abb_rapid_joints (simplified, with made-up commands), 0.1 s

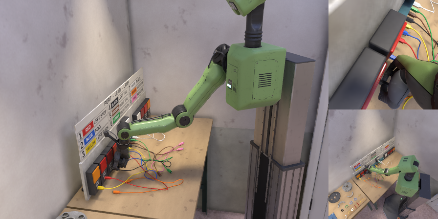R joints 31 8 56 -80 121, 611 -245 44, 45 40 -80, -37 -73 -57, 1, tips 16 35 106, 19 57 108, 7 45 63, -11 43 56. Torso joints 845. Base. Camera 688 1018 877, -24 -89 -39, -96 28 -4
MoveAbsJ [31.4,7.6,56.4,-79.9,121.1], v10, fine, tool0;
g_MoveTo 0.7;
Set_thumb [15.6,35.4,105.8];
Set_index [18.7,57.0,108.4];
Set_middle [6.6,45.2,62.7];
Set_ring [-10.6,43.5,55.7];
Set_torso [844.6];
Set_base [0.0,0.0,0.0];

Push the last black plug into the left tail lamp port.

MoveAbsJ [32.2,7.7,55.0,-79.2,121.0], v60, fine, tool0;
g_MoveTo 0.0;
Set_thumb [20.7,55.9,93.3];
Set_index [23.2,37.5,93.0];
Set_middle [6.6,45.2,62.3];
Set_ring [-10.6,43.5,55.8];
Set_base [0.1,0.0,0.0];
